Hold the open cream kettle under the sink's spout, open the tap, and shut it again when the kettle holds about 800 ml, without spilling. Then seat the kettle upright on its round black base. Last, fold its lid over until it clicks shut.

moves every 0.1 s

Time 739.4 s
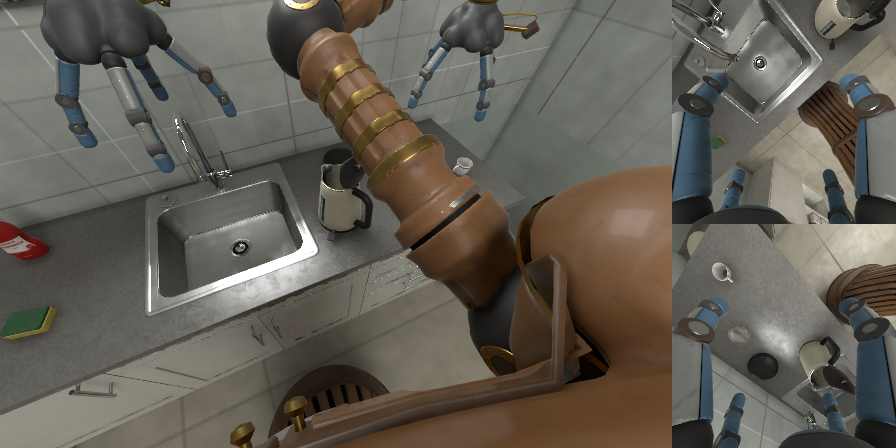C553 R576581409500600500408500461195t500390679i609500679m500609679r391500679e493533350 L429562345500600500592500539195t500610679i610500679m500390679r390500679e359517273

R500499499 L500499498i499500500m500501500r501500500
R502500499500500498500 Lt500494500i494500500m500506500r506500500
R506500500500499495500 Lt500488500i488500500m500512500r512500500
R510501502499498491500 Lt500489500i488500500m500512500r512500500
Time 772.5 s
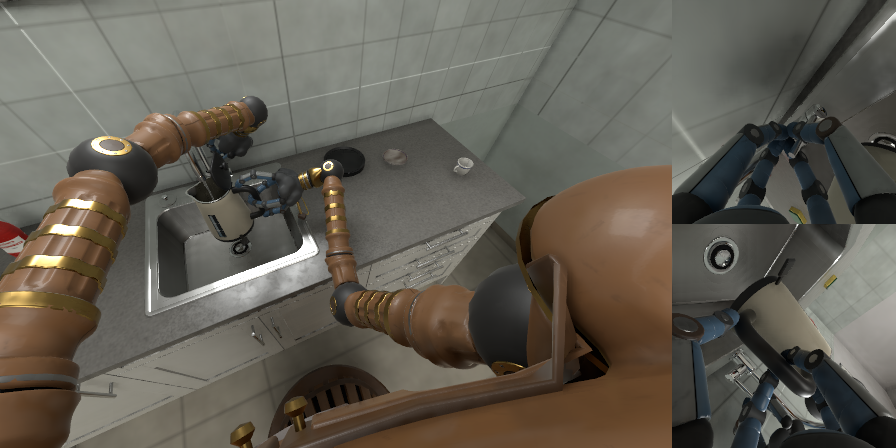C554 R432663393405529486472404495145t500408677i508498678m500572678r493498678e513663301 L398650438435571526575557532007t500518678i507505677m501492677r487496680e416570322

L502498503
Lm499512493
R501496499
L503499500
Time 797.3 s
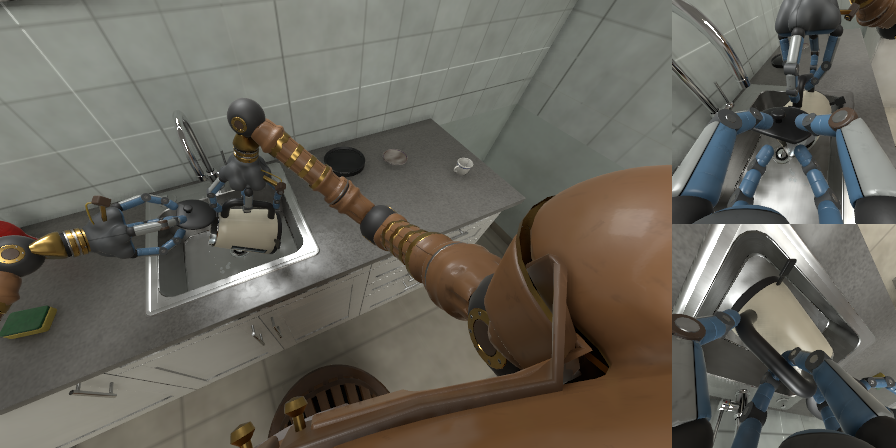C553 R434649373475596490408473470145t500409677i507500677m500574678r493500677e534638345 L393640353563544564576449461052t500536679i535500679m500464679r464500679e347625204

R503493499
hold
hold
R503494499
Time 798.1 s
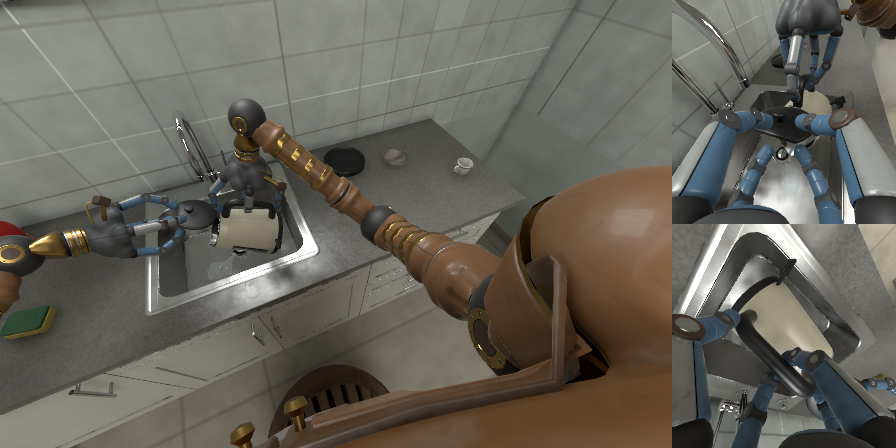C553 R435650373475596490408473470145t500409677i507500677m500574678r493500677e534638345 L393640353563544564576449461052t500536679i535500679m500464679r464500679e347625204

hold
hold
hold
hold
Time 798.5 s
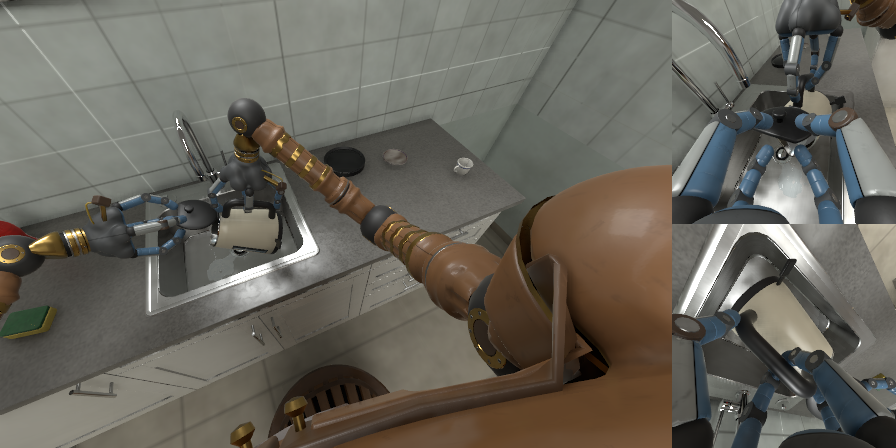C553 R435650373475596490408473470145t500409677i507500677m500574678r493500677e534638345 L393640353563544564576449461052t500536679i535500679m500464679r464500679e347625204

hold
hold
hold
hold
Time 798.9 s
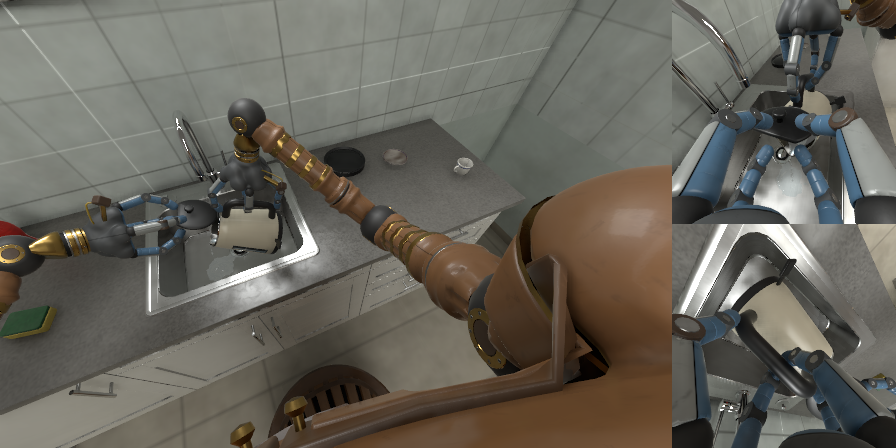C553 R435650373475596490408473470145t500409677i507500677m500574678r493500677e534638345 L393640353563544564576449461052t500536679i535500679m500464679r464500679e347625204

hold
hold
hold
hold
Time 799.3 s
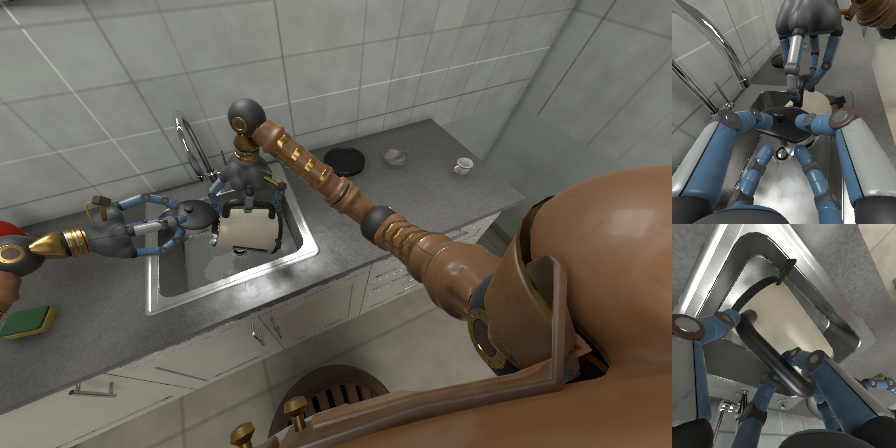C553 R435650373475596490408473470145t500409677i507500677m500574678r493500677e534638345 L393640353563544564576449461052t500536679i535500679m500464679r464500679e347625204

hold
hold
hold
hold
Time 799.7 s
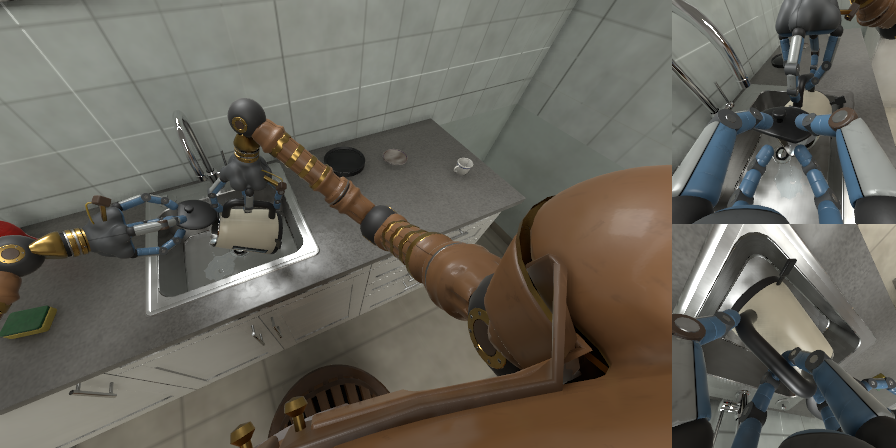C553 R435650373475596490408473470145t500409677i507500677m500574678r493500677e534638345 L393640353563544564576449461052t500536679i535500679m500464679r464500679e347625204

hold
hold
hold
hold
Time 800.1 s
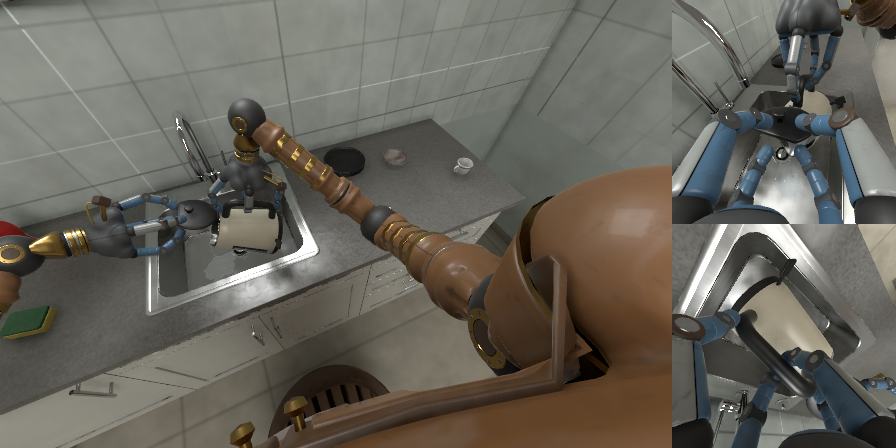C553 R435650373475596490408473470145t500409677i507500677m500574678r493500677e534638345 L393640353563544564576449461052t500536679i535500679m500464679r464500679e347625204

hold
hold
hold
hold
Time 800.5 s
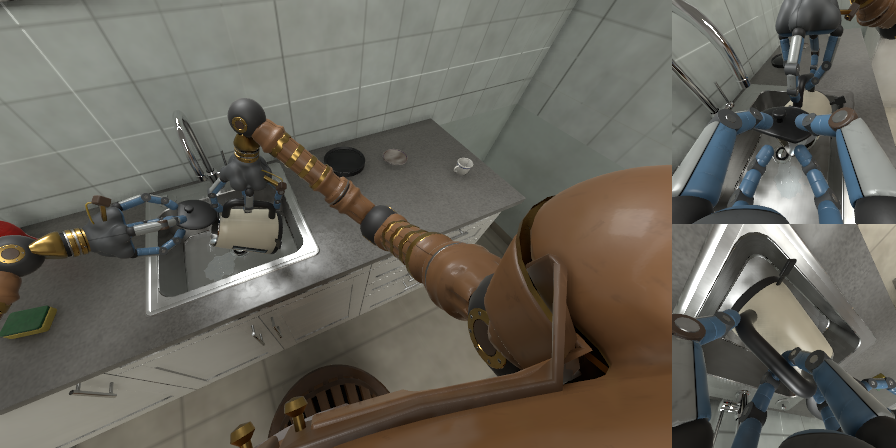C553 R435650373475596490408473470145t500409677i507500677m500574678r493500677e534638345 L393640353563544564576449461052t500536679i535500679m500464679r464500679e347625204

hold
hold
hold
hold
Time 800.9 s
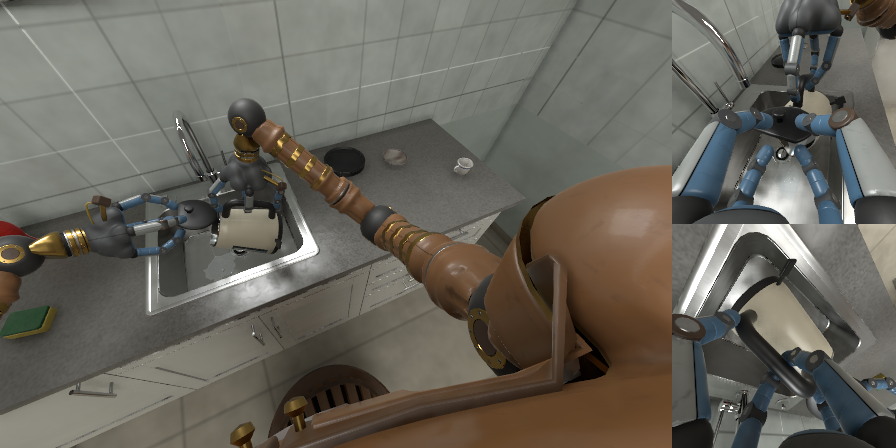C553 R435650373475596490408473470145t500409677i507500677m500574678r493500677e534638345 L393640353563544564576449461052t500536679i535500679m500464679r464500679e347625204

hold
hold
hold
hold
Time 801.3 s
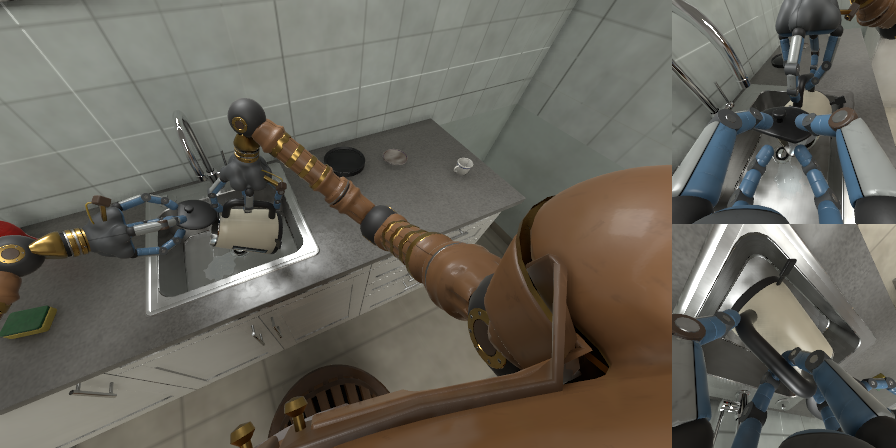C553 R435650373475596490408473470145t500409677i507500677m500574678r493500677e534638345 L393640353563544564576449461052t500536679i535500679m500464679r464500679e347625204

hold
hold
hold
hold
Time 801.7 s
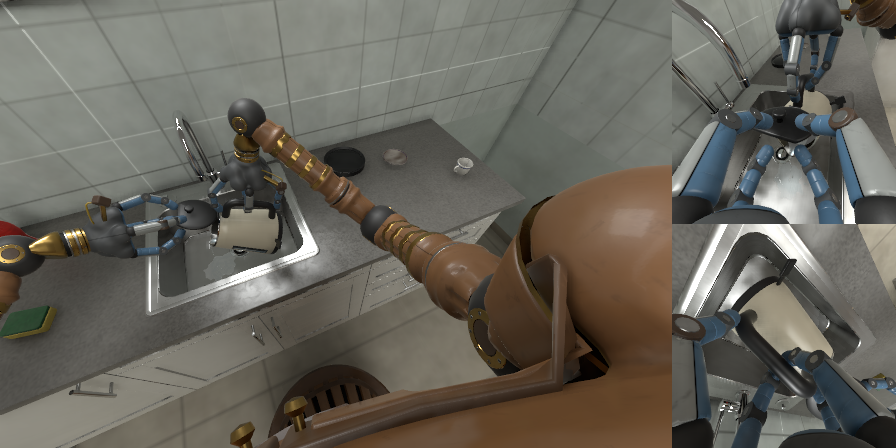C553 R435650373475596490408473470145t500409677i507500677m500574678r493500677e534638345 L393640353563544564576449461052t500536679i535500679m500464679r464500679e347625204

hold
hold
hold
hold
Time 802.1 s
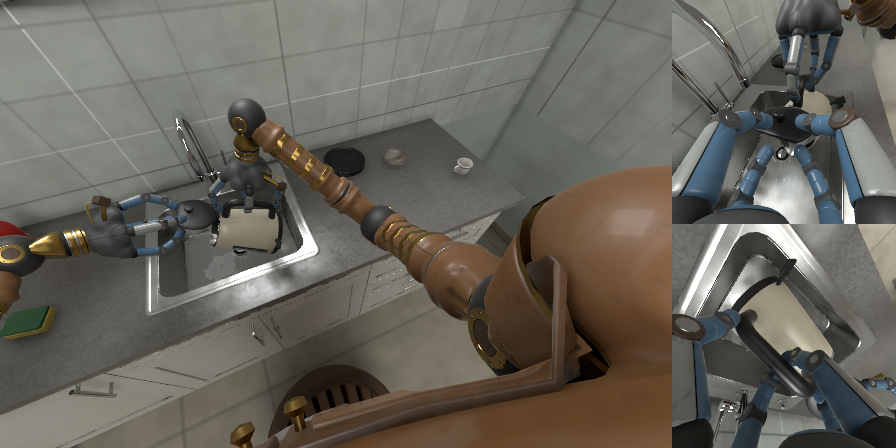C553 R435650373475596490408473470145t500409677i507500677m500574678r493500677e534638345 L393640353563544564576449461052t500536679i535500679m500464679r464500679e347625204

hold
hold
hold
hold
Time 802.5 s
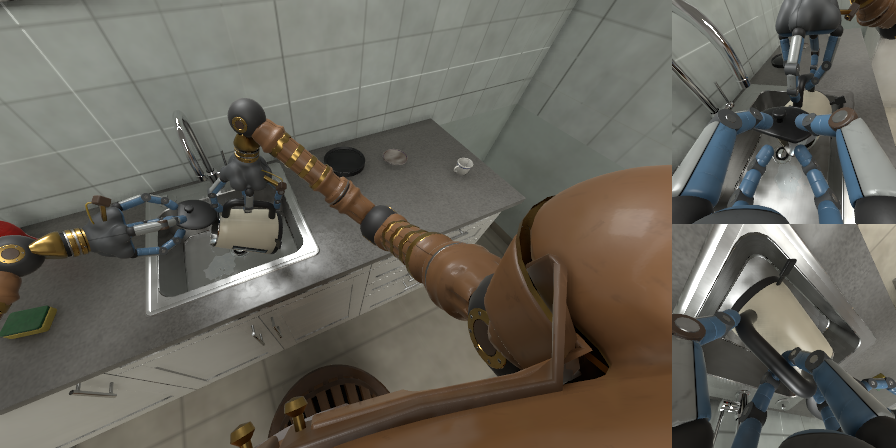C553 R435650373475596490408473470145t500409677i507500677m500574678r493500677e534638345 L393640353563544564576449461052t500536679i535500679m500464679r464500679e347625204

hold
hold
hold
hold
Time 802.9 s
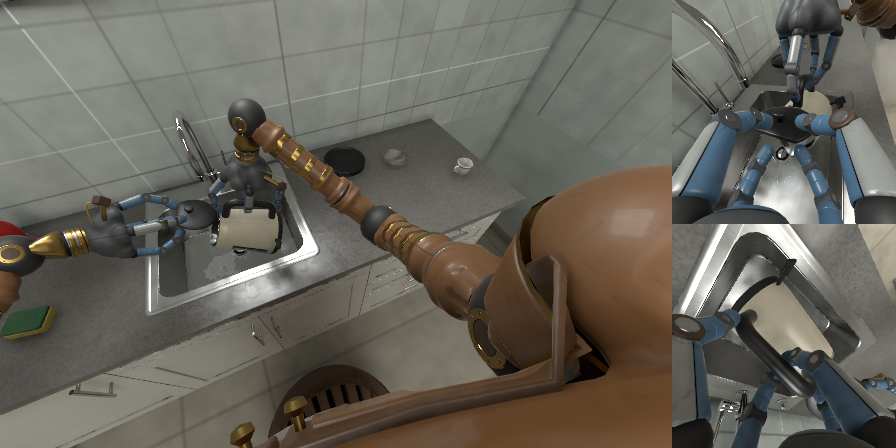C553 R435650373475596490408473470145t500409677i507500677m500574678r493500677e534638345 L393640353563544564576449461052t500536679i535500679m500464679r464500679e347625204

hold
hold
hold
Re501495504 L501499499500500499500
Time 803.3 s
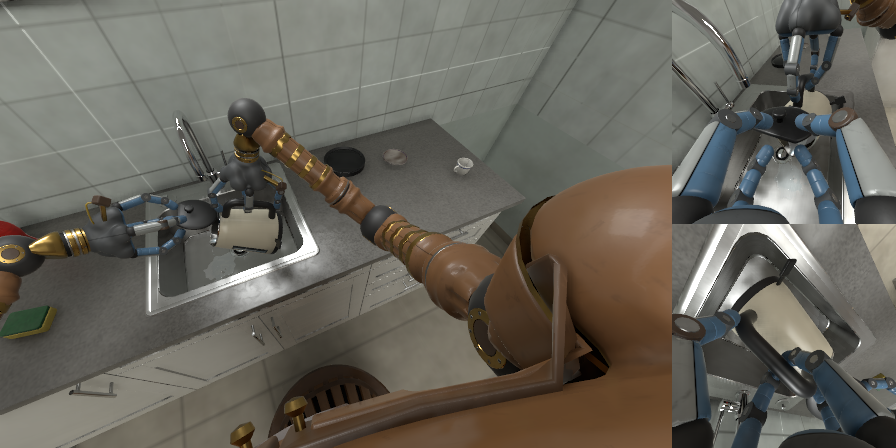C553 R435650373475596490408473470145t500409677i507500677m500574678r493500677e534638345 L393640353563544564576449461052t500536679i535500679m500464679r464500679e347625204

R502494499500500500500e503492507 L501500498
R502493499500500499500e503491508 L501501498501500499500
R502493499e502491508 L501501499
Re502493506
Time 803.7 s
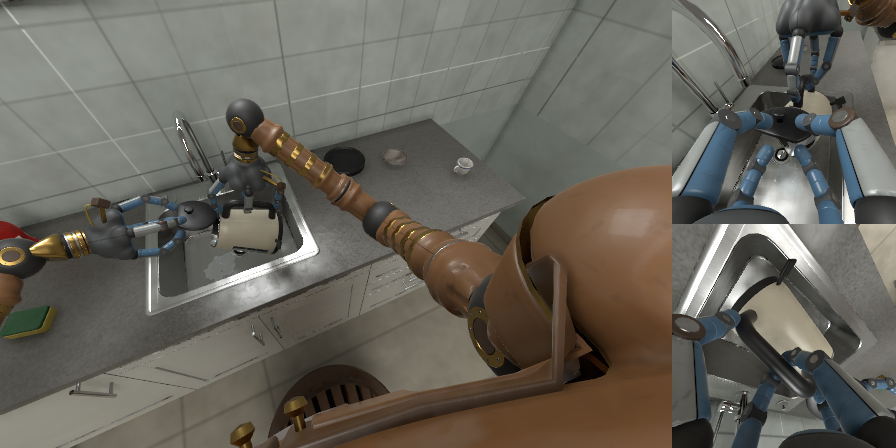C553 R435650372476597490408474470145t500409677i507500677m500574678r493500677e535636347 L392641353563543565575448460052t500536679i535500679m500464679r464500679e348627204

hold
hold
hold
hold
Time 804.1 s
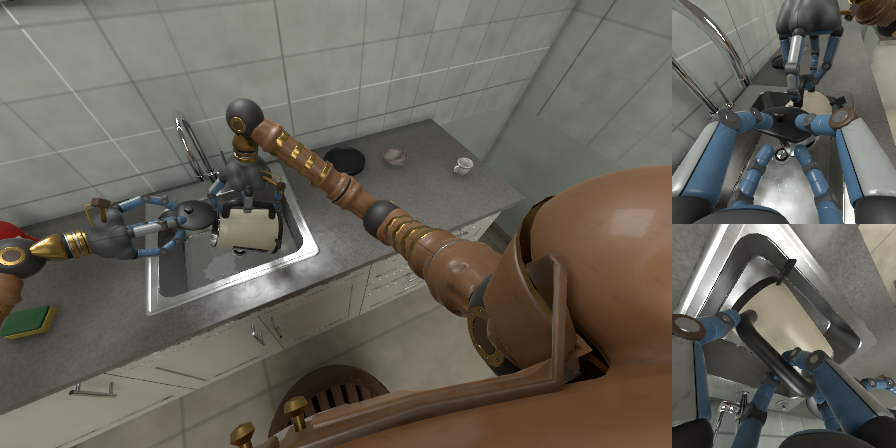C553 R435650372476597490408474470145t500409677i507500677m500574678r493500677e536635347 L392641353563543565575448460052t500536679i535500679m500464679r464500679e348627204

hold
hold
hold
hold
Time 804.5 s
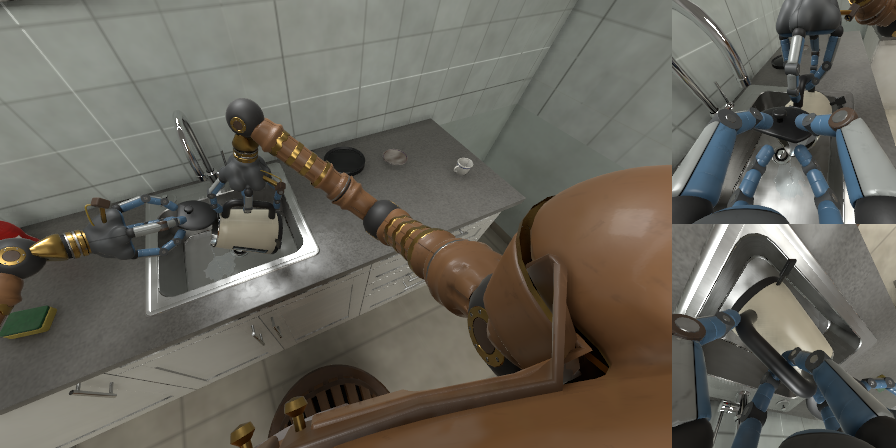C553 R435650372476597490408474470145t500409677i507500677m500574678r493500677e536635347 L392641353563543565575448460052t500536679i535500679m500464679r464500679e348627204

R502493499500500500500e501494505 L501499498
R501493499e503491508 L500500498500500499500
R501493500500500499500e503489508
Re502490508 L501500499
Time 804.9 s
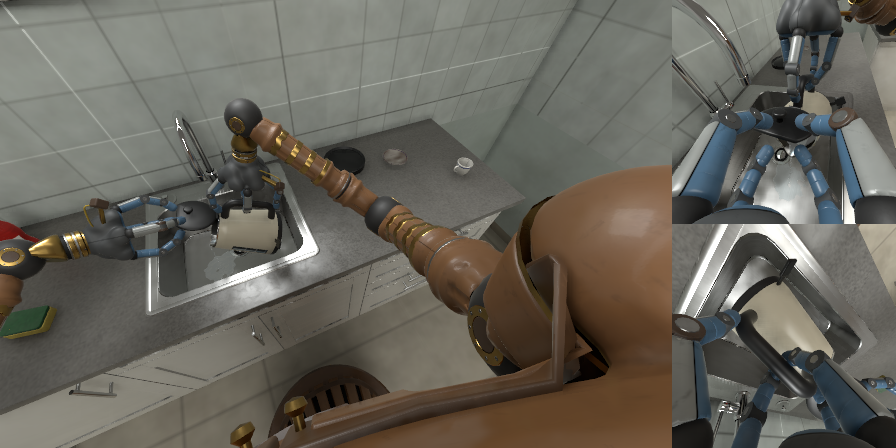C553 R434650372477597491408475470145t500409677i507500677m500574678r493500677e537633349 L392641353564542565575447461052t500536679i535500679m500464679r464500679e348627204

R502493499500500500500
hold
R502493499
hold
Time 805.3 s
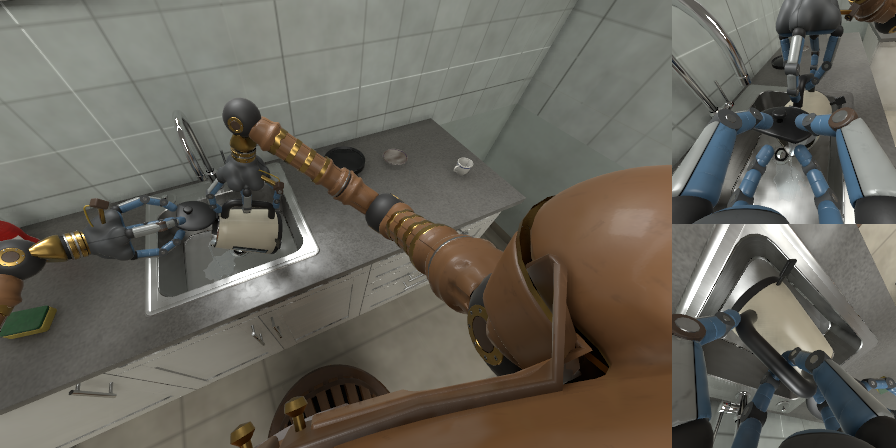C553 R434650372478597491408476470145t500409677i507500677m500574678r493500677e537632350 L392641353564542565575447461052t500536679i535500679m500464679r464500679e348627204

hold
hold
hold
hold
